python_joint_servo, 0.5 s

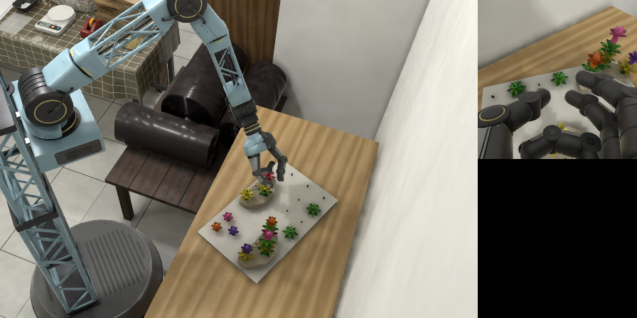R joints 3 57 -12 107 92 -41 73, 680 -349 1042, 7 -80 -60, -100 -4 -5, 19, tips 0 -22 176, 30 32 178, 0 21 179, -30 -25 119. Torso joints 757. Base. Camera 29 -1176 2470, 32 53 -79, 88 -47 4
arm.servo_j([0.045, 0.999, -0.208, 1.862, 1.608, -0.719, 1.267])
arm.gripper.move(0.019)
arm.move_thumb(0.000, -0.022, 0.176)
arm.move_index(0.030, 0.032, 0.178)
arm.move_middle(0.000, 0.021, 0.179)
arm.move_ring(-0.030, -0.025, 0.119)
torso.move(0.757)
base.move(0.000, 0.000, 0.000)

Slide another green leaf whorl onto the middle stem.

arm.servo_j([0.171, 1.095, -0.153, 1.548, 1.986, -0.955, 0.976])
arm.gripper.move(0.020)
arm.move_index(0.030, 0.033, 0.179)
arm.move_ring(-0.030, -0.025, 0.120)
